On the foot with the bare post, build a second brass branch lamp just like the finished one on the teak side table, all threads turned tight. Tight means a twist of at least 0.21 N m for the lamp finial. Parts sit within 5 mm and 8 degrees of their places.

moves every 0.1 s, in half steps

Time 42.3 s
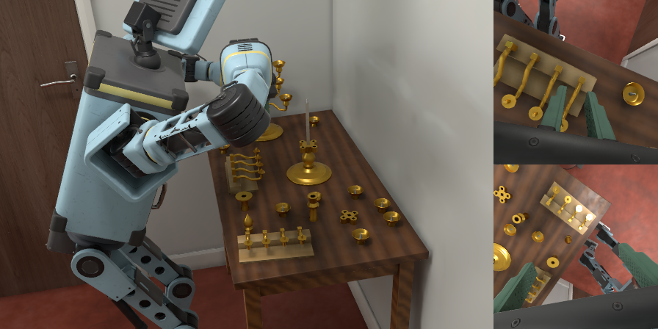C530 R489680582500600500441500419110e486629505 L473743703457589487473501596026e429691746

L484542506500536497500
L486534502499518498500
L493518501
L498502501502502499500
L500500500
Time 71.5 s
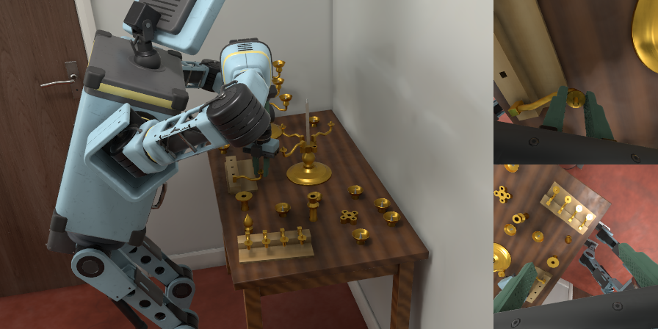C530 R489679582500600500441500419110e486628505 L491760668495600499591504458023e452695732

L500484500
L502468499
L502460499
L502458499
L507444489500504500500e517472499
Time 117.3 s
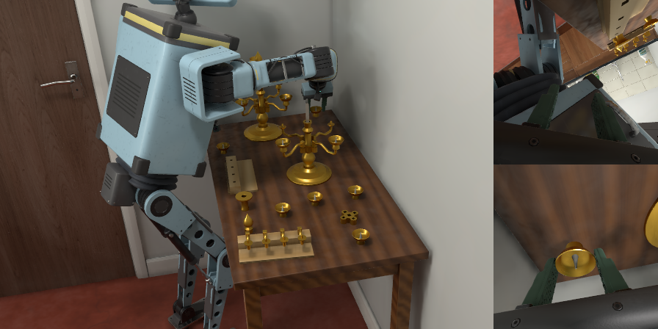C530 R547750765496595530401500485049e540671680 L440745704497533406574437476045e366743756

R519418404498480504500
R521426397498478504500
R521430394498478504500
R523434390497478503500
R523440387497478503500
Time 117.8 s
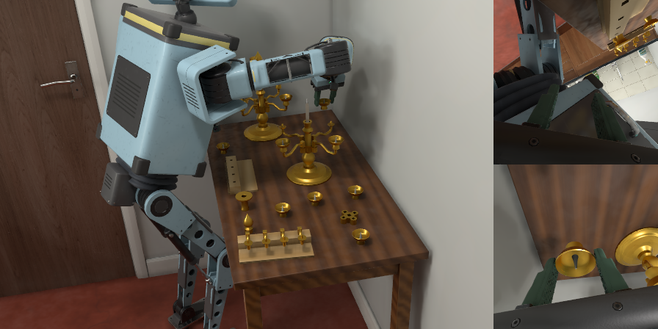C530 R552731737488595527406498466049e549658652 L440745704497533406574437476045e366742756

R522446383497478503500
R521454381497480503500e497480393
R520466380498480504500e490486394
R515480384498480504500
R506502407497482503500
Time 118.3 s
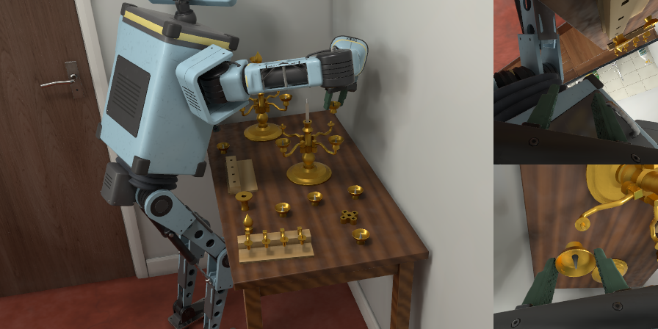C530 R556722706481595524414495450049e547654623 L440745704497533406574437476045e366742756

R497518437498488501500
R497518468498494501500
R500508490
hold
hold
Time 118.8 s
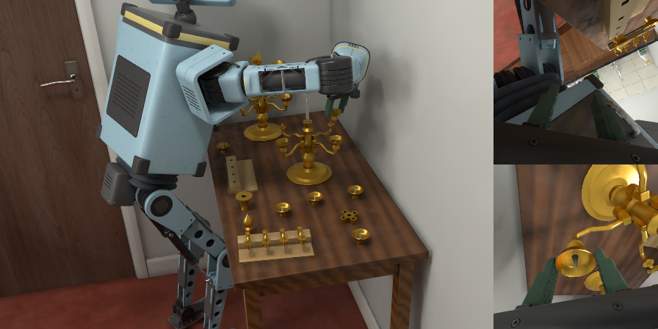C530 R556725701480595522416494446049e546656617 L440745704497533406574437476045e366742756

R495504507
R489508512503500500500
R489510515504500499500
R492510512504500499500
R495510507
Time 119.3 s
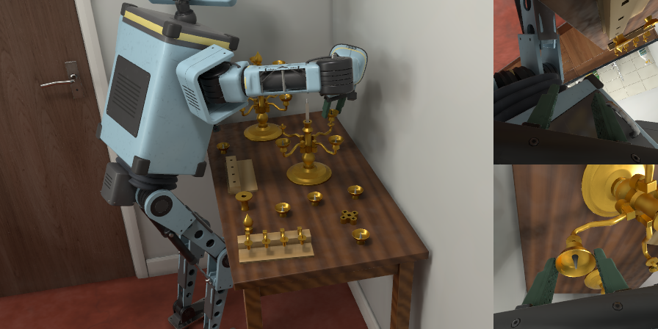C530 R554727704480595524416496446049e546657618 L440745704497533406574437476045e366742756

R498510501
R500508500
R500506500
hold
hold
hold
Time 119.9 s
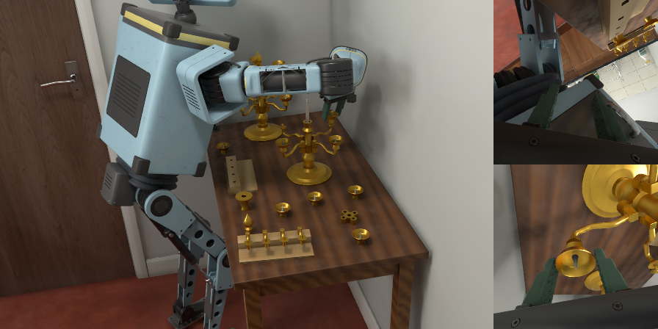C530 R553729704480595524416496446049e547658618 L440745704497533406574437476045e366742756

R499504498
R497508500
R497510500
R497508500
hold
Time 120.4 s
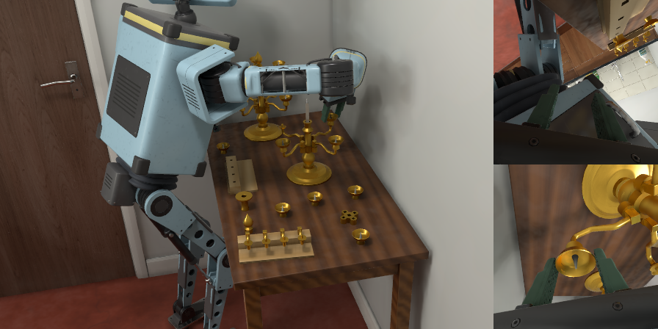C530 R553731704480595525416496446049e547658618 L440745704497533406574437476045e366742756

R499502498
hold
hold
R499502498498500501511
hold
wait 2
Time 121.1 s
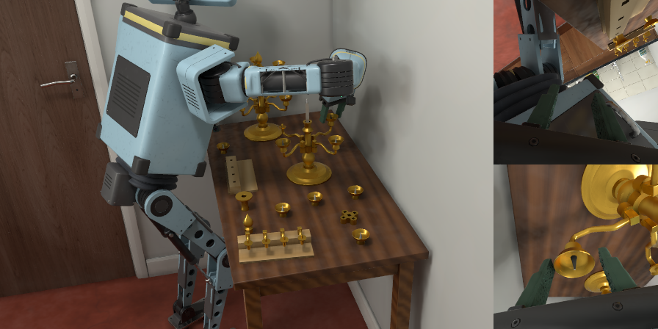C530 R553731703480595524416496446060e547659618 L440746704497533406574437476045e366742756

R503484497
R509460490
R511436485500498500500
R509418482500494500500e491470479
R492404484500482500500e490462485
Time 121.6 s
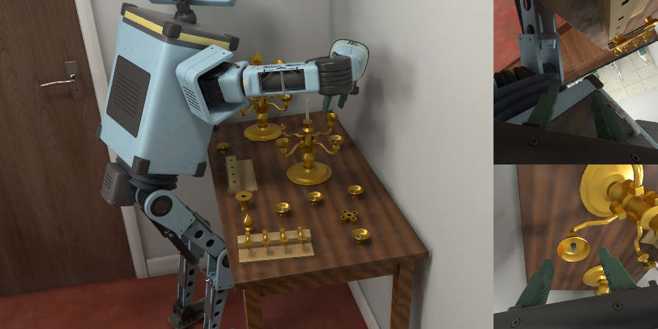C530 R555719701479595524417496445060e545654615 L440746704497533406574437476045e366742756

R464394488500466500500e488460492
R432400497500456500500e494462505
R402422501498452501500e496468511
R385454505498450501500e500472518
R377492506498450501500
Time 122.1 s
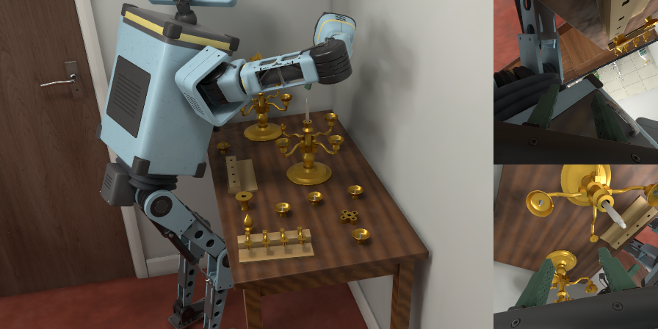C530 R535697700472595514444496417060e544645615 L440746704497533406574437476045e366743756

R379526507500452500500
R390560505500454503500
R413568505500462503500e514514545
R444564502501476502500
R470542501501488502500
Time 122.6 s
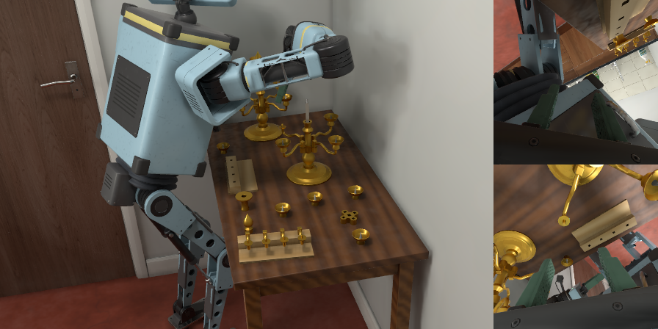C530 R510709701469595503477496403060e547647626 L440746704497533406574437476045e366742756

R487520500
hold
R500500500500500500500
hold
B499499500
B497497499
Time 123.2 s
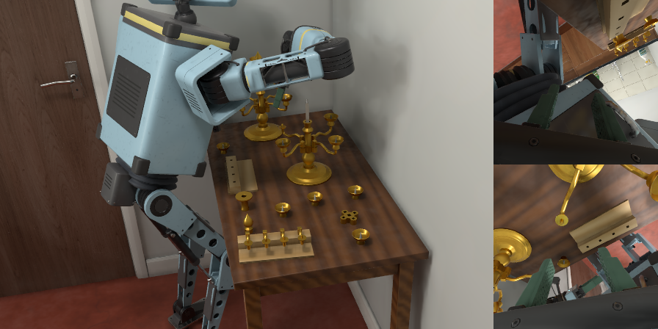C530 R508712701468595503479496402060e547648627 L440746704497533406574437476045e366742756

B494493497
R500500497 B490489496
B487486495
B484482494
B481479493
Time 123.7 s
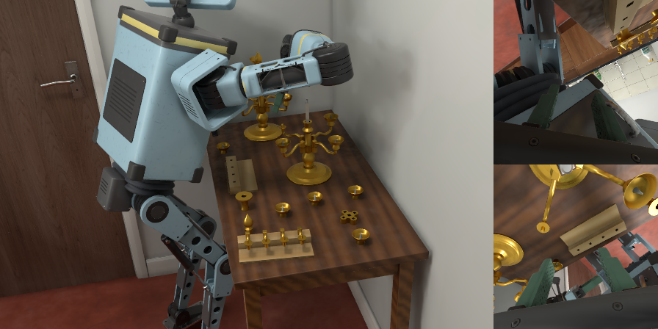C530 R507712690468595503477496403060e545648617 L439746694495533406574437474045e366742749

B479476492
B476474490
B473471489
B471469489
B470467489
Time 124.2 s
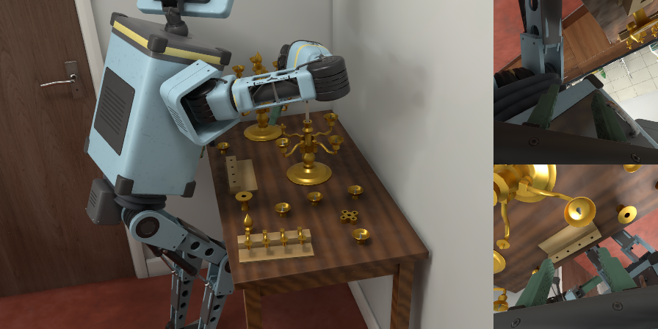C530 R504712666468595505474496404060e539648593 L436745673492533406573437472045e365742731

B468465488
B466463487
B465462486
B465462486
B465461486
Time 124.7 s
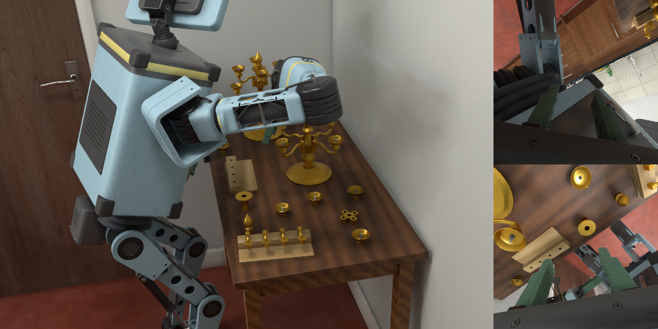C530 R499712635469595506469496405060e530648560 L431745645487533407571437468045e363742708

B464461486
B464461486
B465462486
B466463487
B467464487
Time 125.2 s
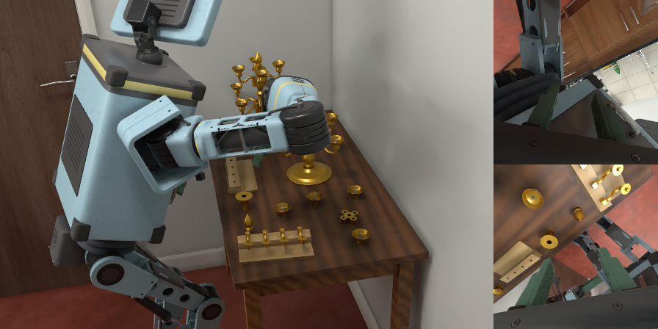C530 R492712604469595508464496407060e519648527 L425745617482533407569437464045e360742683

B468465488
B470467488
B472469489
B474472490
B476475491
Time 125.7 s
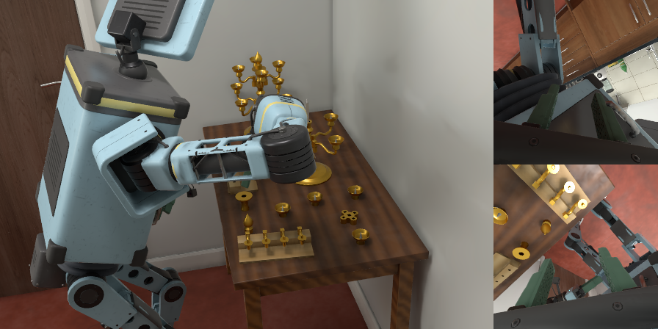C530 R484712578469595509460496408060e509648500 L418745595478533408568437461045e356742662

B479477492
B482480493
B485484494
B488487495
B492490497
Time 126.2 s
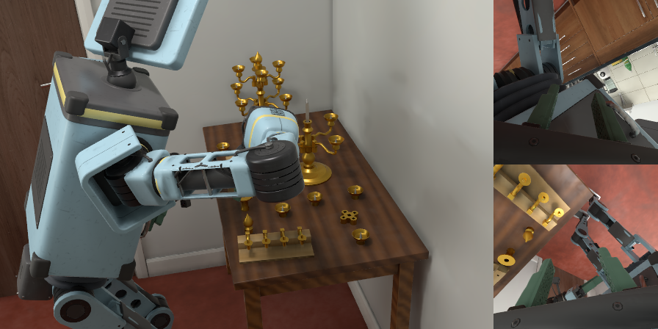C530 R480712565470595510458496409060e502648484 L414745583476533409567437460045e353742650

B495494498
B498497498
B499495494
B499489484
B497480473
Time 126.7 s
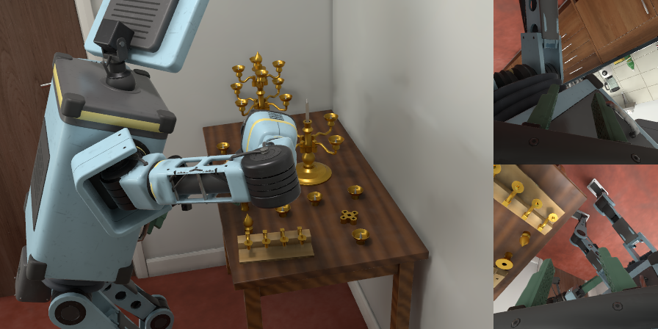C530 R480712558470595510455496411060e500648478 L415746578473533409566437458045e355742648

B496473463
B495469458
B495469457
B496471460
B497475465
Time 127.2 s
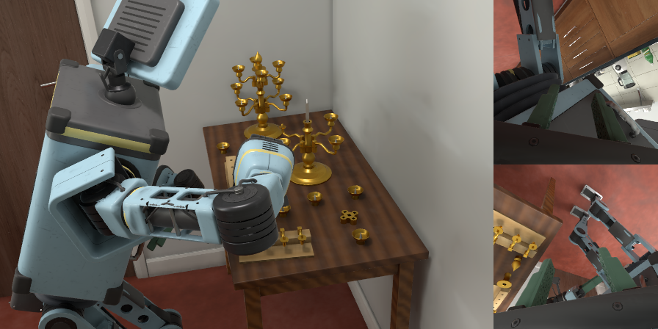C530 R481712528472595515442496419060e488648447 L419745558460533415558437448045e370742636

B497482474
B498489484
hold
hold
hold
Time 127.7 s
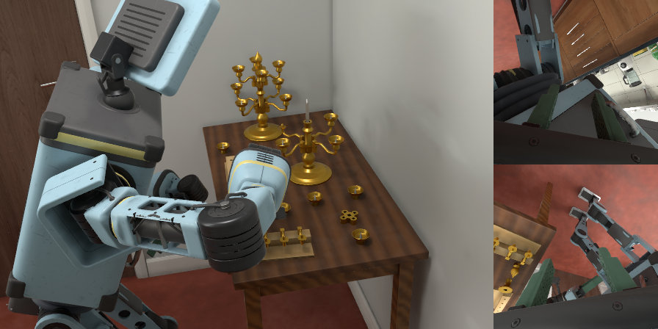C530 R480712521473595516439496421060e483648437 L420746553456533416556437446045e375742632

hold
hold
L515482511509498492500
L533466527518498485500e551502536
L562466550529496479500e587498561
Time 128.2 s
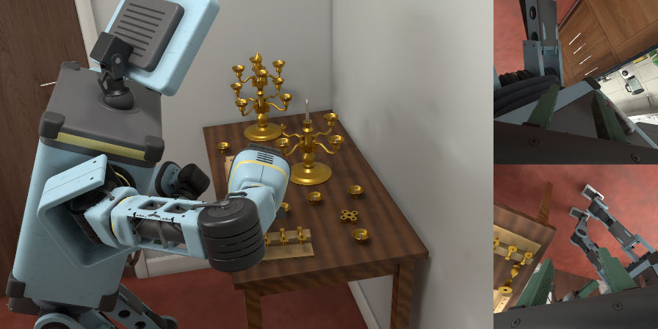C530 R480712521473595516439496421060e483648437 L423742556460541418553438443045e380743635

L585474567535494473523e606488571
L598484580538494471500e617470587
L600492583539494472500e611454587
L603498586541494471500e600442583
L604502588541494471500e583440566
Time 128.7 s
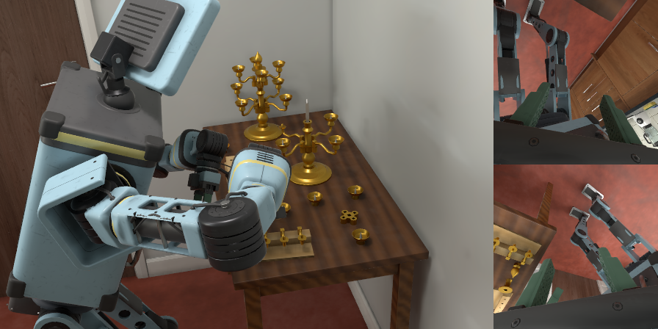C530 R480712521473595516439496421060e483648437 L451738578482578440541451423068e409734656

L604508588541494471500e571436561
L604512588542494473500e560442547
L603516589542494473500e553442542
L603516589542494473500e545448533
L603520589542494473500e537462519
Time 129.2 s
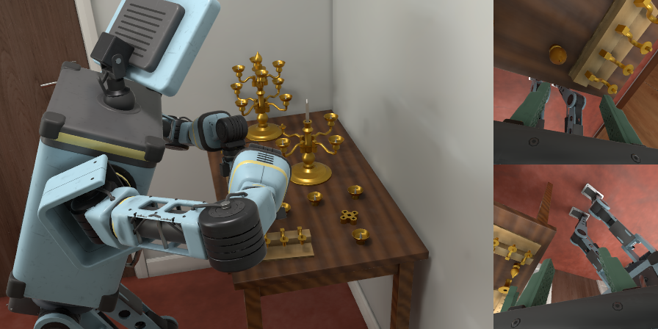C530 R480712521473595516439496421060e483648437 L479742601507596474536473411068e425718668

L601524587542494475500
L599534584542492475500
L592538577542494475500
L569542557533496480500
L545538535524496485500
